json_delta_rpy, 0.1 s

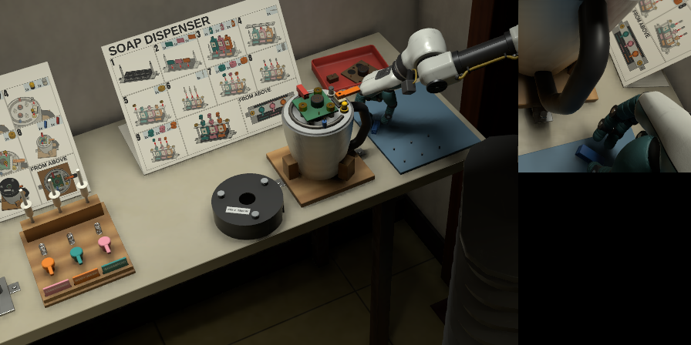R 332 -495 846, -1 0 -100, 99 -12 -1, 22, tips 15 29 124, 24 66 126, 6 65 125, -10 40 66, -21 39 60. Base. Camera 202 1001 2150, 19 -69 -70, -98 -20 -7

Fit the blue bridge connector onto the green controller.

{"arm": {"position": {"x": 0.2, "y": -0.2, "z": -3.3}, "rotation": {"roll": -0.1, "pitch": -0.2, "yaw": 0.3}}}
